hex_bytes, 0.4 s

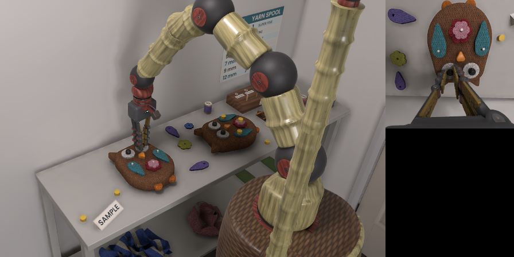R -115 997 1263, 0 100 0, -73 0 -68, 18. Base. Camera 1085, 4 59 81, 100 -7 0

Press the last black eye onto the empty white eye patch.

8067FF85E800800800FF1800800800
